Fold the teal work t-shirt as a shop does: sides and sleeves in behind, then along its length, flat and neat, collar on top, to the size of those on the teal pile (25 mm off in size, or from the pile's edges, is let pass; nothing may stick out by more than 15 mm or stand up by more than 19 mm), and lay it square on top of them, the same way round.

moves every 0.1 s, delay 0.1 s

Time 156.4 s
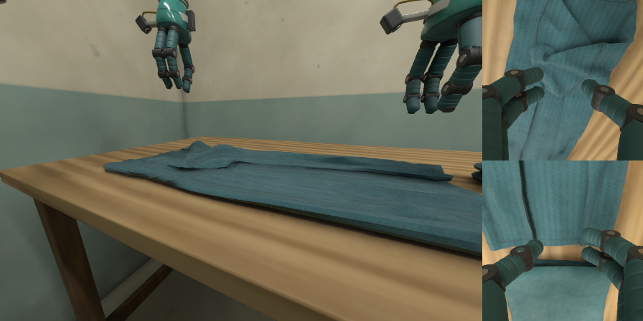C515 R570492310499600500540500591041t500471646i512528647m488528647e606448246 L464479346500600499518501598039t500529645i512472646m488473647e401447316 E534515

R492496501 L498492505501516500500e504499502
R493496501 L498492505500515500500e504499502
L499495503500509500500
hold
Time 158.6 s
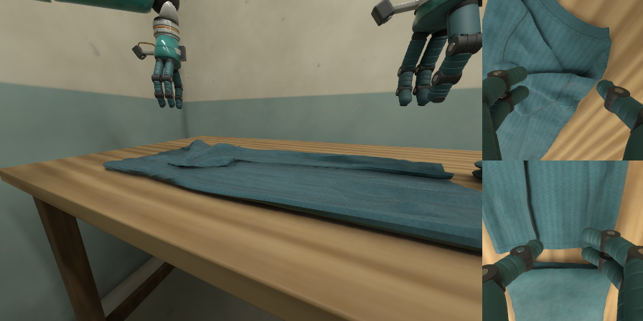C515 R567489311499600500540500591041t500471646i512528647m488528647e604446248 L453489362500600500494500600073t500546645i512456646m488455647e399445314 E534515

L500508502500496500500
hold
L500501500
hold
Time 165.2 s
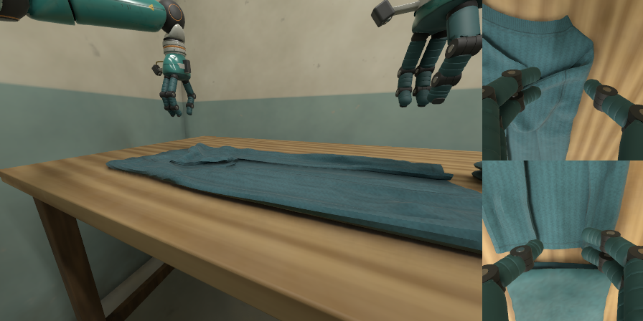C515 R567490311499600500540500591041t500471646i512528647m488528647e604447248 L454493377503600506537494593044t500531645i512470647m488469647e404451320 E534515

L506504497499516501500t500492499i500507499m500507499
L506504497499516501500t500498500i500502500m500502500
L506505497499517501500t500494499i500505499m500505499
L506506497499517501500t500503501i500499501m500499501
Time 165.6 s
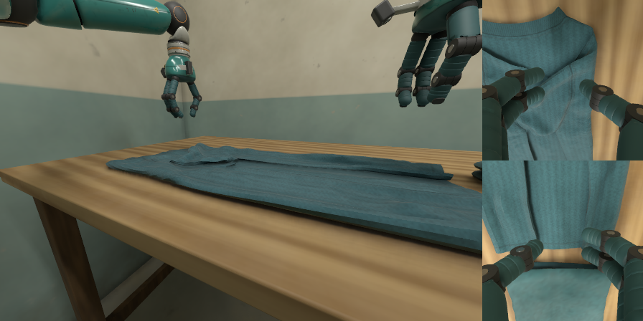C515 R567490311499600500540500591041t500471646i512528647m488528647e604447248 L457494376502600504558496581035t500526645i512474646m488473646e405452321 E534515

L506507497499517501500
L506507497499516501500
L505507497499516501500i500499500m500499500
L505508497499516501500
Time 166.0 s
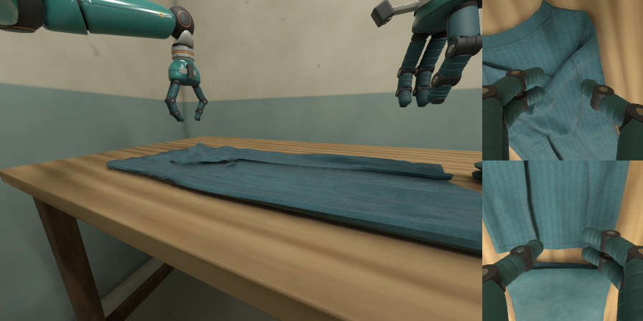C515 R567490311499600500540500591041t500471646i512528647m488528647e604447248 L459497374501600503575497566038t500528646i512473647m488473647e406453322 E534515

L505508498499515501500
L505508498499514501500
L504509498500514500500
L503510498500514500500e500500500
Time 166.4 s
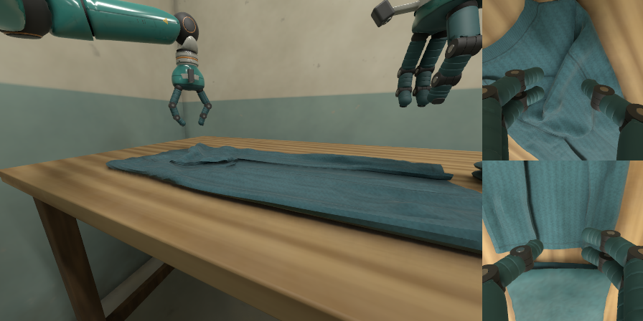C515 R567490311499600500540500591041t500471646i512528647m488528647e604447248 L461501373500600501590500544039t500529646i512472647m488472647e407455323 E534515

L503509498499513500500e501498500
L503509498499512500500e500501500
R500500500 L503509498500511500500
L502509498500510500500
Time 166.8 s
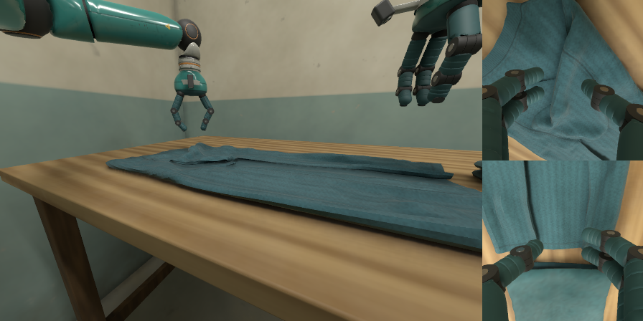C515 R567489311499600500540500591041t500471646i512528647m488528647e604446248 L463504372500600500596500527039t500529646i512472647m488472647e407455323 E534515

L502509499500510500500
L502509499500509500500
L502509499500508500500
L501507499500506500500
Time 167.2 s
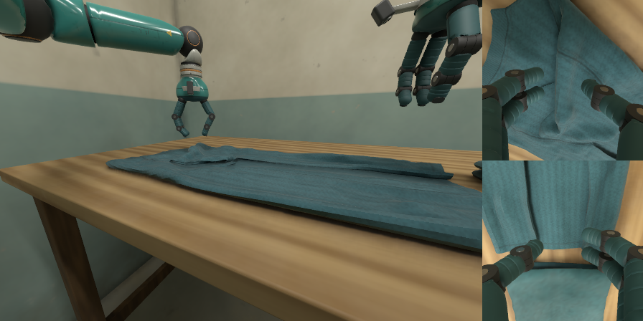C515 R567489311499600500540500591041t500471646i512528647m488528647e604446248 L464509372500600500599500510039t500529646i512472647m488472647e407456324 E534515

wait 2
L500500500
hold
L500502500
L501505499
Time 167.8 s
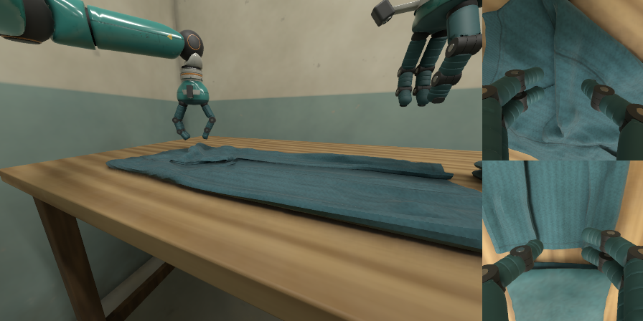C515 R567489311499600500540500591041t500471646i512528647m488528647e604446248 L464510371500600500600500505039t500529646i512472647m488472647e407457324 E534515

L501508499
L501510498
L501511498
L502511498
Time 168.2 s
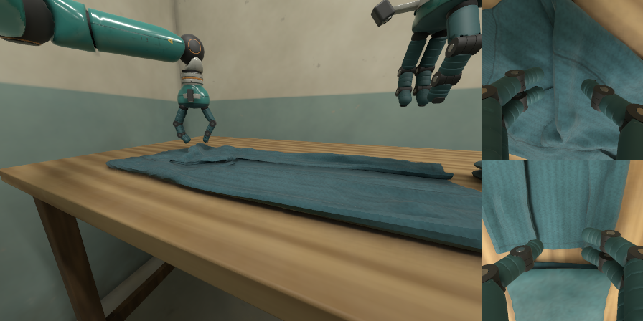C515 R567489311499600500540500591041t500471646i512528647m488528647e604446248 L465514371500600500600500505039t500529646i512472647m488472647e407457324 E534515

L502510499
L501509499
L500507499
hold
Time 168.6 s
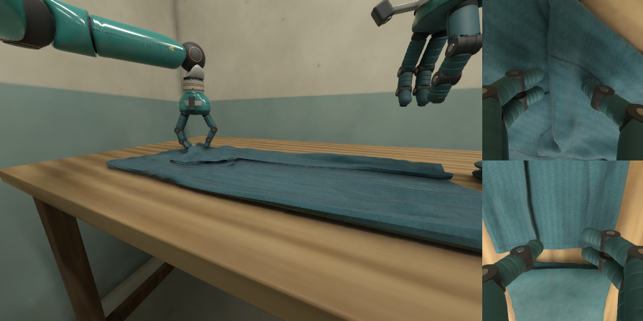C515 R567489311499600500540500591041t500471646i512528647m488528647e604446248 L465518370500600500600500505039t500529646i512472647m488472647e407459324 E534515

hold
hold
Lt500494500i500505500m500506500
hold
Lt500494500i500505500
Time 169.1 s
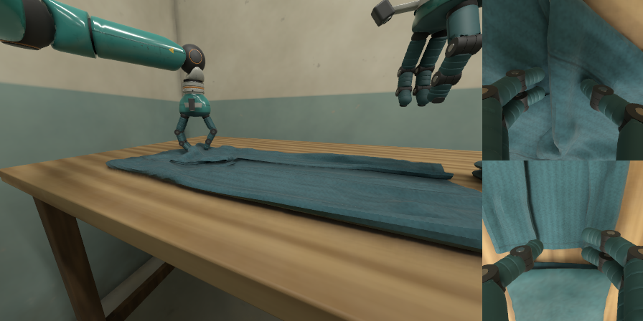C515 R567489311499600500540500591041t500471646i512528647m488528647e604446248 L465519370500600500600500505034t500526646i512474647m488475647e407459324 E534515

Lt500494500i500505500m500506500
Lt500494500i500505500m500506500
Lt500494500i500505500m500506500
Lt500494500i500505500m500506500
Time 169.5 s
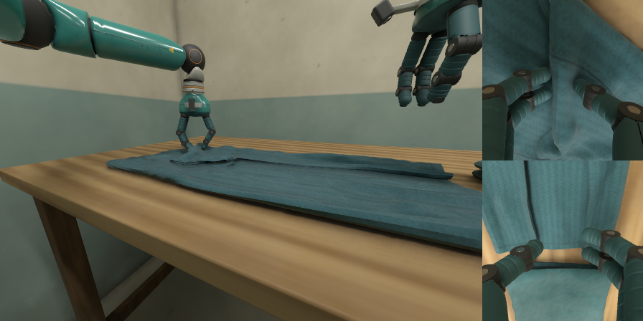C515 R567489311499600500540500591041t500471646i512528647m488528647e604446248 L465519370500600500600500505021t500519646i512480647m488482647e407459324 E534515

Lt500494500i500505500m500506500
Lt500494500i500505500m500506500
Lt500494500i500505500m500506500
Lt500494500i500505500m500506500
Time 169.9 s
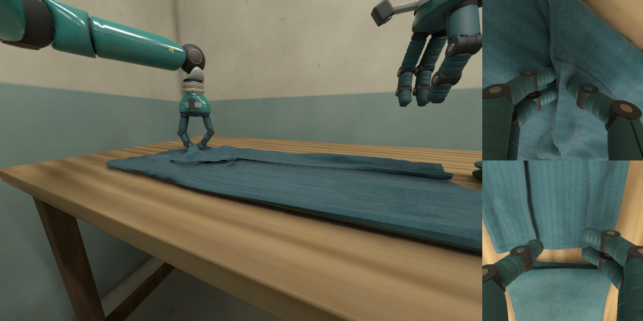C515 R567489311499600500540500591041t500471646i512528647m488528647e604446248 L465519370500600500600500505007t500512646i512486647m488488647e407459324 E534515

Lt500494500i500505500m500506500
Lt500494500i500505500m500506500
Lt500494499i500505500m500507499
Lt500493499i500506500m500508499
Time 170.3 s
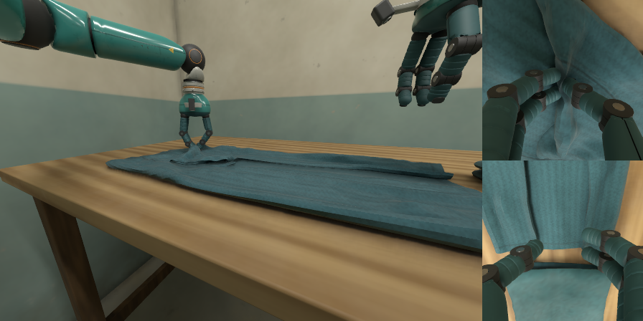C515 R567489311499600500540500591041t500471646i512528647m488528647e604446248 L465519370500600500600500505000t500507647i512491647m488492648e407459324 E534515

Lt500497498i500507499m500505498
Lt500497498i500508499m500504498
Lt500493497i500504498m500507497
Lt500489496i500505497m500509496
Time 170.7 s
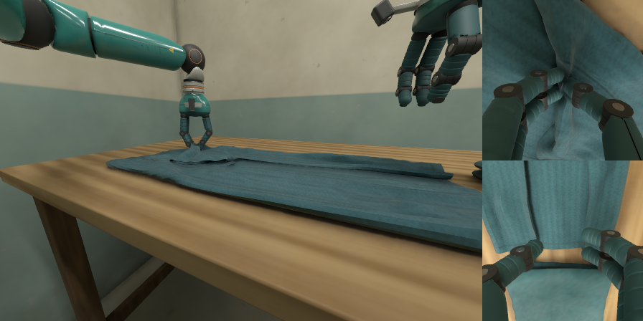C515 R567489311499600500540500591041t500471646i512528647m488528647e604446248 L465519370500600500600500505000t500507647i512493648m488494648e407459324 E534515

Lt500486495i500507496m500511496
Lt500486494i500509496m500512495
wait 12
L500497500499500500500
L499494500
L498492500
L496491500
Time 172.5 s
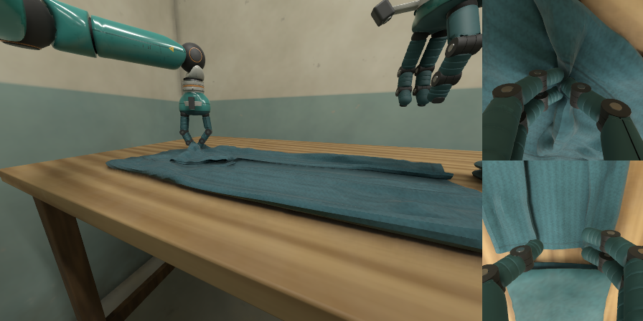C515 R567489311499600500540500591041t500471646i512528647m488528647e604446248 L465518370500600499600500505000t500506647i512493647m488494648e407459324 E534515

L496492500
L495493500
L494493500
L493494500
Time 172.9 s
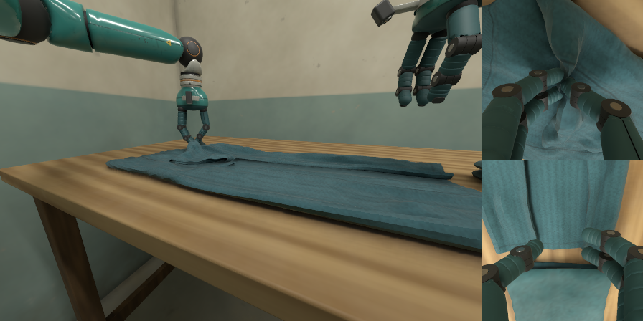C515 R567489311499600500540500591041t500471646i512528647m488528647e604446248 L463514370500600499600500505000t500506647i512493647m488494648e406457323 E534515

L492497500
L492499501
L493499501
L494499500
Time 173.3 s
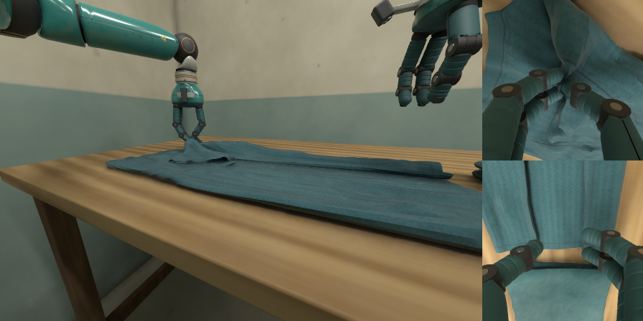C515 R567489311499600500540500591041t500471646i512528647m488528647e604446248 L460512370500600499600500505000t500506647i512493647m488494648e404455321 E534515

L497500500
hold
hold
hold
hold
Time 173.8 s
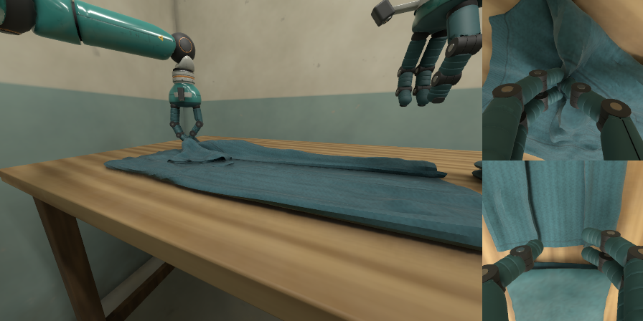C515 R567489311499600500540500591041t500471646i512528647m488528647e604446248 L459512370500600499600500505000t500506647i512493647m488494648e404454321 E534515

Lt500488494i500508496m500511495
L501500501t500500497i500497499m500499498
L501500501501499500500t500519499i500480500m500481499
L501500501t500525499i500471500m500471499
L501500501500500500500t500529500
L502501501i500484499m500482499
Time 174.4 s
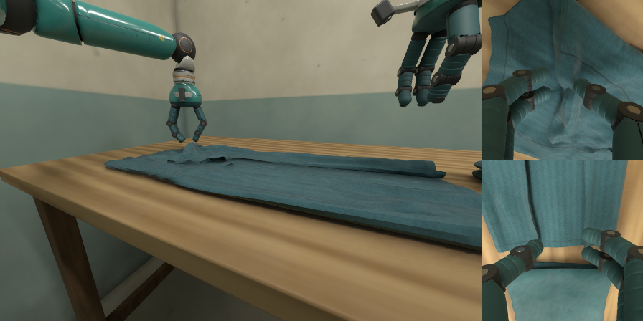C515 R567489311499600500540500591041t500471646i512528647m488528647e604446248 L459512371500600500600500506024t500520646i512479647m488480647e404454321 E534515

hold
L501500501
Li500498500
L501499501
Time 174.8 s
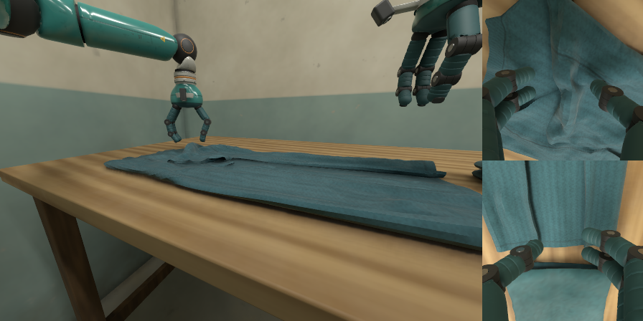C515 R567489311499600500540500591041t500471646i512528647m488528647e604446248 L460512371500600500600500506058t500539646i512463647m488463646e404455321 E534515

L501494500500499500500
L500488500500497500500
L499485499500496500500
L498486499500495500500
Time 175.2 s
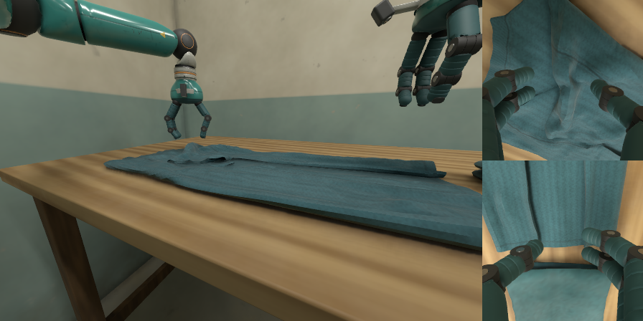C515 R567489311499600500540500591041t500471646i512528647m488528647e604446248 L460509371500600500600500509059t500539646i512462647m488462646e405455321 E534515

L498485499500494500500
L499485498500494500500
L498486497500493500500
L498486497500492500500
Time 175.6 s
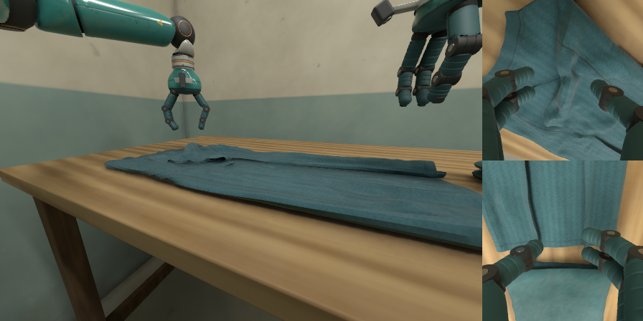C515 R567489311499600500540500591041t500471646i512528647m488528647e604446248 L459503370500600500598500517059t500539646i512462647m488462646e404453321 E534515

L497486497500491500500
L497486497500490500500
L497486496500489500500
L497485495500488500500
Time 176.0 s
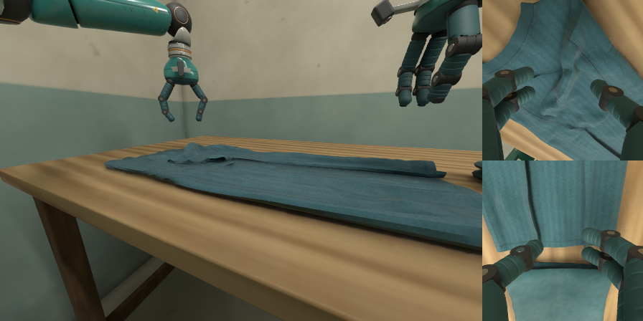C515 R567489311499600500540500591041t500471646i512528647m488528647e604446248 L458496369500600500595500531059t500539646i512462647m488462646e403451320 E534515

L496486494499487500500
L496487494499486500500
L495487493500485500500
L495487492500484500500
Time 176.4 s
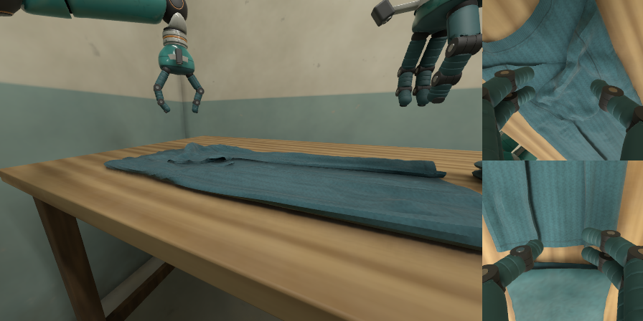C515 R567489311499600500540500591041t500471646i512528647m488528647e604446248 L456490366500600500587500550059t500539646i512462647m488462646e402449318 E534515

L495488492500484500500
L495488492500484500500
L495489492500483500500
L495490492500483500500
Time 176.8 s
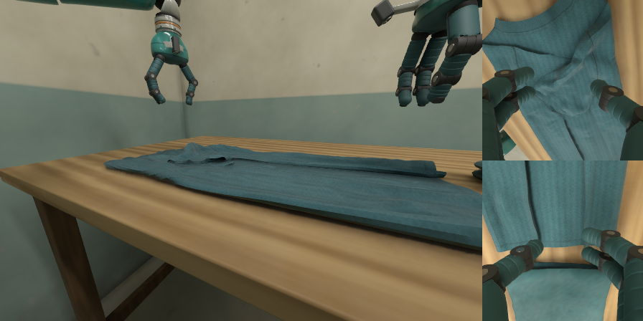C515 R567489311499600500540500591041t500471646i512528647m488528647e604446248 L454485363500600500572500570059t500539646i512462647m488462646e400446315 E534515

L495491492500483500500
L495491491500483500500
L494492491500483500500
L495493492499484500500
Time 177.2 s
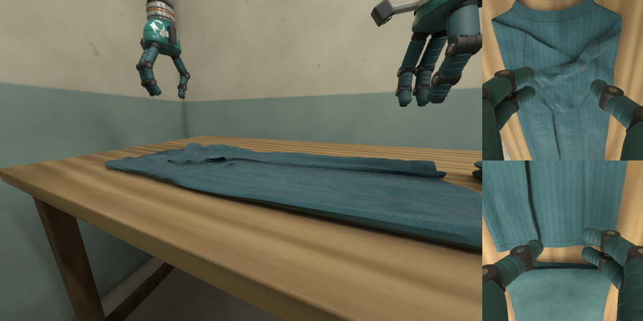C515 R567489311499600500540500591041t500471646i512528647m488528647e604446248 L452481359500600500551500586059t500539646i512462647m488462646e398443312 E534515

L497496495499490500500
L499499499
hold
hold
L503503499500507500500t500491500i500508500m500508500
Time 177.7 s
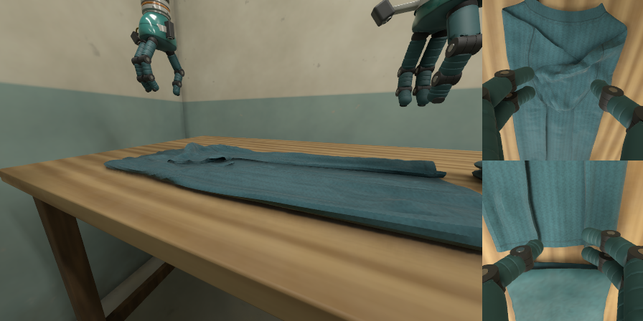C515 R567489311499600500540500591041t500471646i512528647m488528647e604446248 L450479357500600500540500592059t500539646i512462647m488462646e397442310 E534515

L506506498501513500500t500498500i500501500m500501500
L508508498501516500500t500495499i500504500m500504500
L508508497500517500500t500494500i500505500m500505500
L508510497500518500500t500495500m500505500
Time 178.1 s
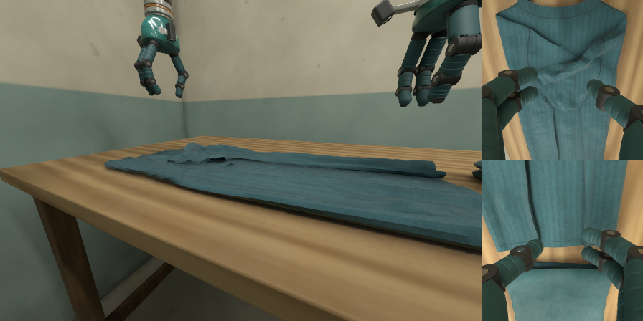C515 R567489311499600500540500591041t500471646i512528647m488528647e604446248 L453481357500600501554499584052t500535646i512466647m488466647e397442311 E534515

L508511497500518500500t500495500i500505500m500505500
L509512497500519500500t500497500i500505500m500505500
L509513497500519500500t500496499i500503499m500502499
L509515496500519500500t500498500i500503500m500503500
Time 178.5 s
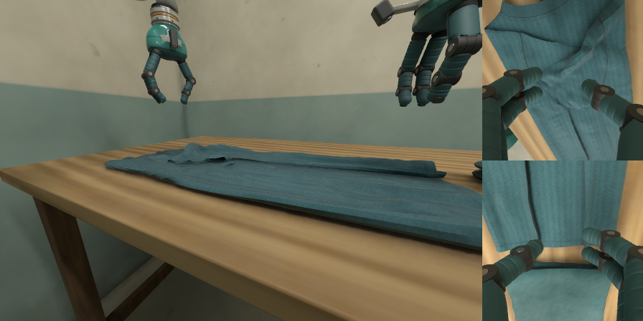C515 R567489311499600500540500591041t500471646i512528647m488528647e604446248 L456486355500600500575500566040t500529646i512472647m488471647e398443312 E534515

L509516496500518500500t500497500i500502500m500502500
L509516497500518500500t500500501i500501500
L508516497500517500500t500501500
L507517497500516500500
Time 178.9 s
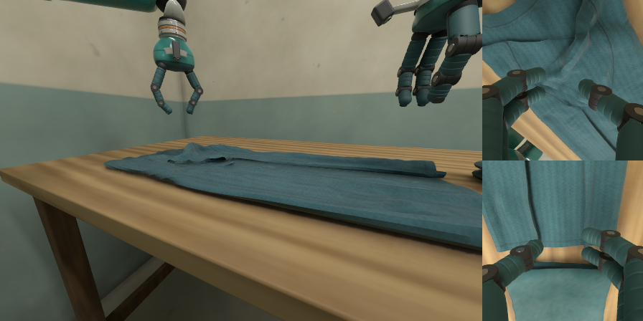C515 R567489311499600500540500591041t500471646i512528647m488528647e604446248 L460493354500600501591500542034t500526646i512474647m488474646e398445313 E534515

L507517497500515500500
L507517498500514500500
L506518498500512500500
L505517498500510500500
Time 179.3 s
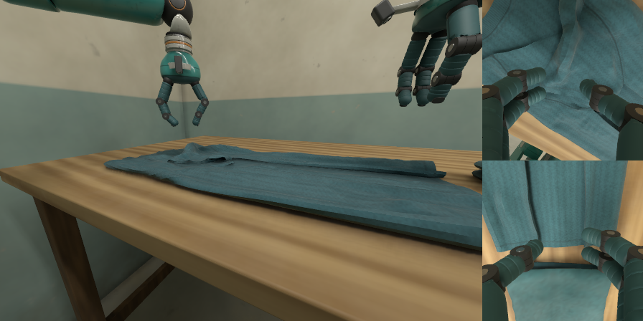C515 R567489311499600500540500591041t500471646i512528647m488528647e604446248 L464500353500600501598500520035t500527645i512475646m488474646e399447315 E534515

L504516498500510499500
L504516498500508500500
L503515498500507500500
L503514499500506500500
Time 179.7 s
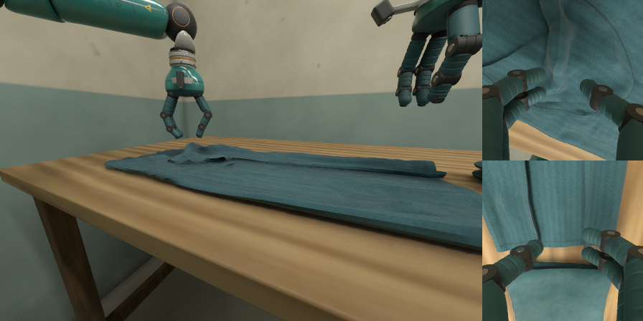C515 R567489311499600500540500591041t500471646i512528647m488528647e604446248 L465508352500600501600500506035t500527645i512475646m488474646e400449316 E534515

L502513499500505500500e502501502
L502513499500504500500e501499501
L502511499500503500500
L501510499500502500500
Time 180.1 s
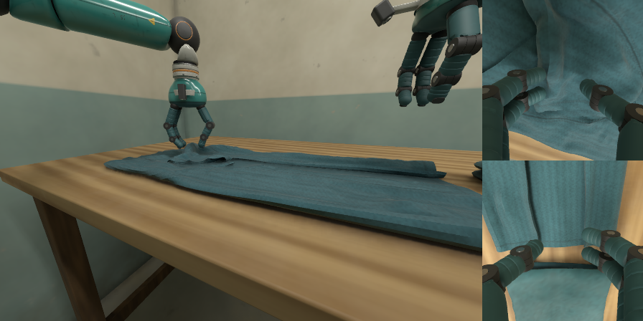C515 R567490311499600500540500591041t500471646i512528647m488528647e604446248 L467514351500600500600500497035t500527645i512475646m488474646e401450317 E534515

L500509500
L500507500500501500500
L500506500
L500506500
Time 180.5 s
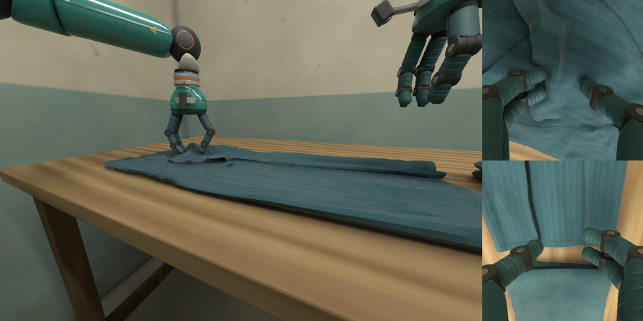C515 R567490311499600500540500591041t500471646i512528647m488528647e604447248 L467518351500600500600500495035t500527645i512475646m488474646e401451318 E534515

L500505500
hold
hold
hold
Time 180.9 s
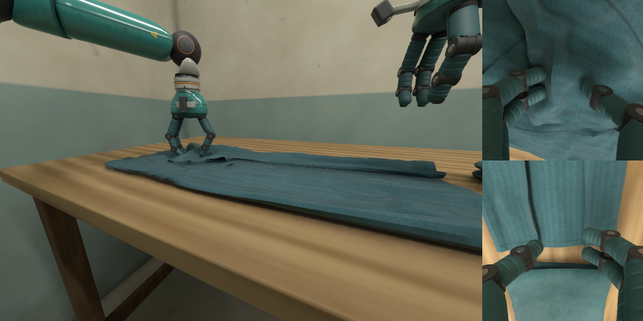C515 R567490311499600500540500591041t500471646i512528647m488528647e604447248 L467520351500600500600500495035t500527645i512475646m488474646e401451318 E534515

hold
Lt500501500i500498500m500499500
Lt500509500i500490500m500490500
L501500500t500518500i500482500m500482500
Lt500518500i500481500m500481500
L501500500i500487500
hold
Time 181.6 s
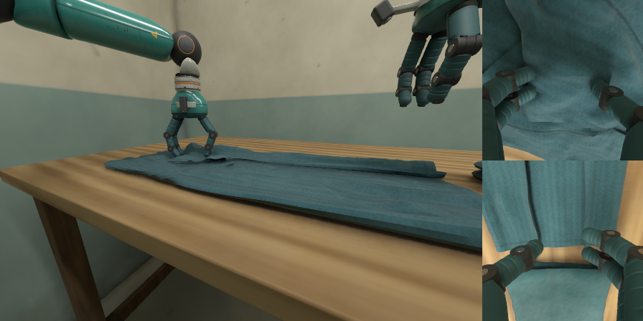C515 R567490311499600500540500591041t500471646i512528647m488528647e604447248 L467520351500600500600500495064t500542646i512460647m488460647e401452318 E534515

L501500500
hold
L501501500
Lt500501500
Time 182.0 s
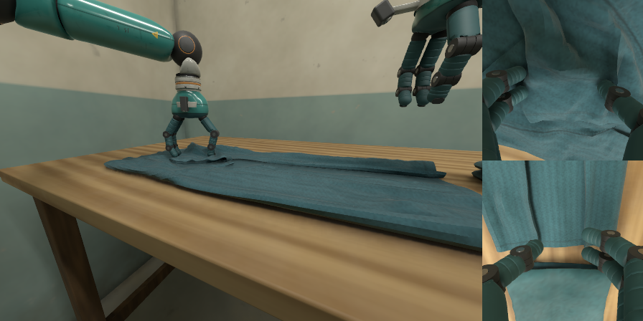C515 R567490311499600500540500591041t500471646i512528647m488528647e604447248 L468520351500600500600500495075t500546645i512454647m488455646e401452318 E534515

hold
L501500499t500502500
hold
hold
L500499500
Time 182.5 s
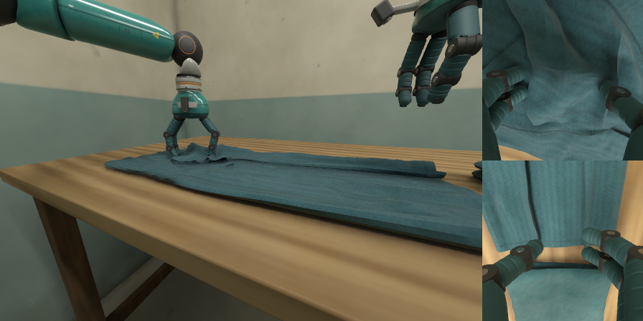C515 R567490311499600500540500591041t500471646i512528647m488528647e604447248 L468520351500600500600500495076t500548645i512454647m488454646e402452318 E534515

L500495500500499500500t500499500
L500491500500498500500
L500489500500497500500
L500488501500497500500
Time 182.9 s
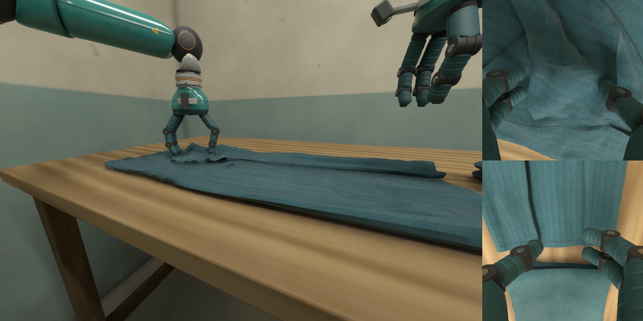C515 R567490311499600500540500591041t500471646i512528647m488528647e604447248 L468517351500600500600500497076t500547645i512454647m488454646e401451318 E534515

L499486501500496500500
L499486500500495499500
L498486500500494500500
L498486501500493500500
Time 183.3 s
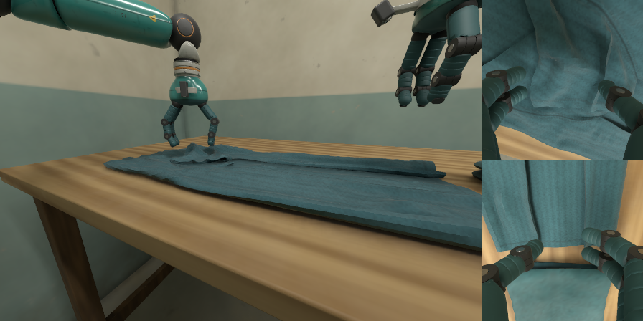C515 R567490311499600500540500591041t500471646i512528647m488528647e604447248 L468512351500600500600500504076t500547645i512454647m488454646e401450317 E534515

L498485501500492500500
L497484501500491500500
L497484501499490500500
L496484501499489500500
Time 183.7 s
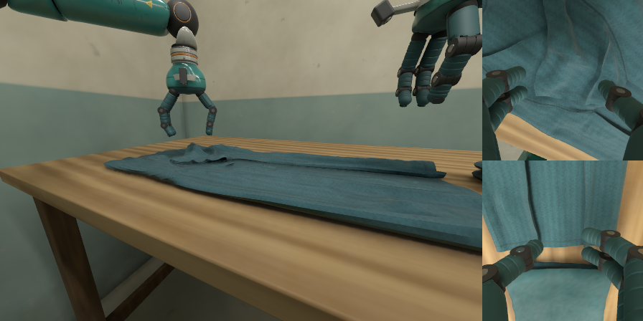C515 R567490311499600500540500591041t500471646i512528647m488528647e604447248 L467506351500600501599500514076t500547645i512454647m488454646e400448316 E534515

L496484501500488500500
L496484501500487500500
L495483502500487500500
L495483502500486500500
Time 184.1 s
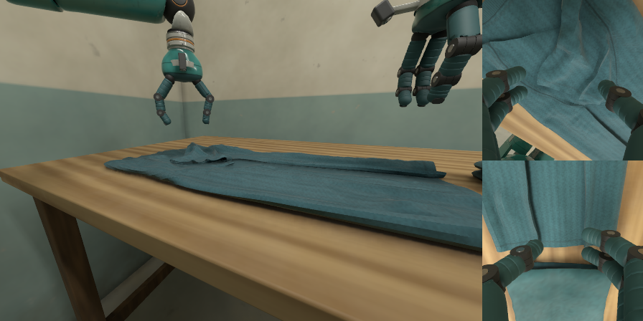C515 R567490311499600500540500591041t500471646i512528647m488528647e604447248 L465498352500600500594500535076t500547645i512454647m488454646e400447315 E534515

L495484501500485501500
L495485501500485500500
L495485502500485500500
L494485502500484500500
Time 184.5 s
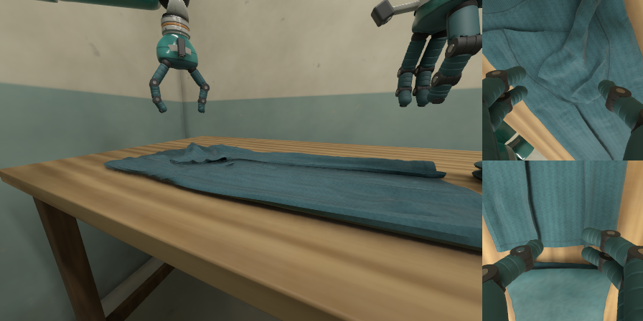C515 R567490311499600500540500591041t500471646i512528647m488528647e604447248 L462490352501600500584500555076t500547645i512454647m488454646e399445314 E534515

L495486501500485500500
L495487501500486500500
L497492501500491500500
hold
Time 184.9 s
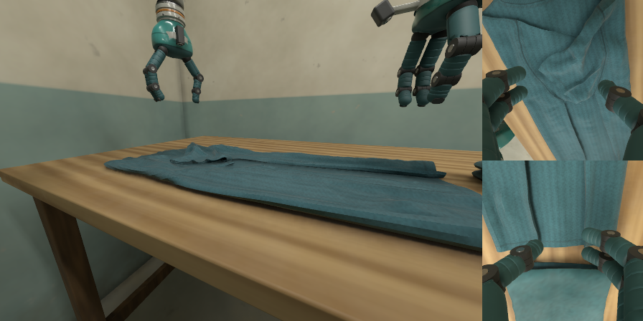C515 R567490311499600500540500591041t500471646i512528647m488528647e604447248 L460485353501600500570499572076t500547645i512454647m488454646e399445314 E534515

hold
hold
B500499501
B500496503
L500500500 B500493507
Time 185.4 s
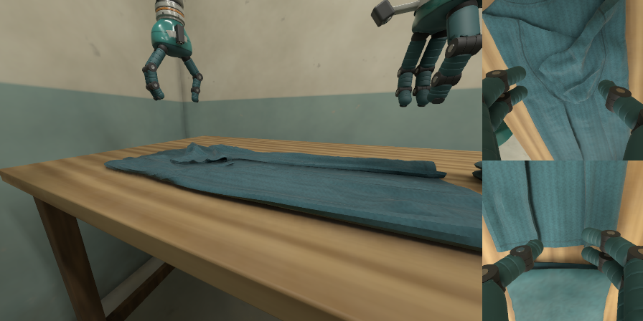C515 R567490311499600500540500591041t500471646i512528647m488528647e604446247 L460484353501600500569500572076t500547645i512454647m488454646e399444314 E534515

B499488511
B498484515
B498481519
B498477522
